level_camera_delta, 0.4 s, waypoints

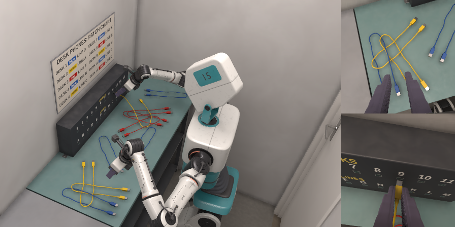R -150 1317 1625, -54 81 23, 37 -1 93, 13. L -111 1266 1002, -35 91 20, 50 1 86, 28. Camera 1472, 8 66 75, 99 -12 0

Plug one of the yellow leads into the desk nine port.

R490499504500500500487 L500500500
